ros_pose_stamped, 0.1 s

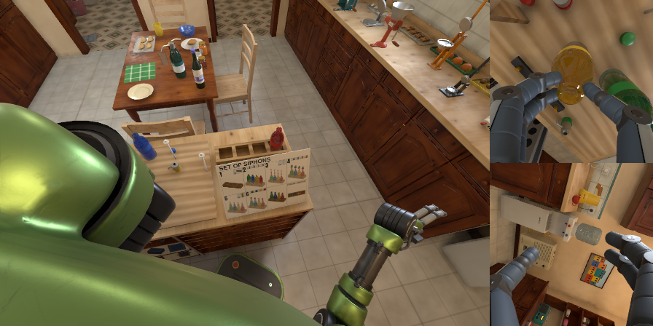R 514 -435 300, 64 -73 -24, 42 7 90, 80, tips 0 -49 146, 12 48 147, -12 48 147. L 170 781 193, -6 0 -100, 100 -4 -6, 24, tips 0 22 146, 12 -19 147, -12 -19 147. Base. Camera 93 33 934, 47 24 -85, 45 -89 0
right_pose: {position: {x: 0.5136, y: -0.4355, z: 0.3002}, orientation: {x: 0.673, y: 0.410, z: 0.109, w: 0.607}}
right_gripper: {position: 0.0796}
right_thumb: {thumb_x: 0.0000, thumb_y: -0.0487, thumb_z: 0.1458}
right_index: {index_x: 0.0115, index_y: 0.0480, index_z: 0.1470}
right_middle: {middle_x: -0.0115, middle_y: 0.0480, middle_z: 0.1469}
left_pose: {position: {x: 0.1702, y: 0.7810, z: 0.1930}, orientation: {x: -0.720, y: -0.694, z: 0.022, w: 0.022}}
left_gripper: {position: 0.0244}
left_thumb: {thumb_x: 0.0000, thumb_y: 0.0221, thumb_z: 0.1455}
left_index: {index_x: 0.0115, index_y: -0.0195, index_z: 0.1468}
left_middle: {middle_x: -0.0115, middle_y: -0.0194, middle_z: 0.1466}
base: {forward: 0.0000, left: 0.0000, turn_left: 0.000}

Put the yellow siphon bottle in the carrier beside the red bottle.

right_pose: {position: {x: 0.5139, y: -0.4354, z: 0.3001}, orientation: {x: 0.673, y: 0.410, z: 0.108, w: 0.607}}
right_gripper: {position: 0.0797}
right_thumb: {thumb_x: 0.0000, thumb_y: -0.0481, thumb_z: 0.1457}
right_index: {index_x: 0.0115, index_y: 0.0489, index_z: 0.1468}
right_middle: {middle_x: -0.0115, middle_y: 0.0489, middle_z: 0.1468}
left_pose: {position: {x: 0.1710, y: 0.7809, z: 0.1937}, orientation: {x: -0.720, y: -0.693, z: 0.022, w: 0.022}}
left_gripper: {position: 0.0061}
left_thumb: {thumb_x: 0.0000, thumb_y: 0.0026, thumb_z: 0.1377}
left_index: {index_x: 0.0115, index_y: -0.0067, index_z: 0.1417}
left_middle: {middle_x: -0.0115, middle_y: -0.0043, middle_z: 0.1416}
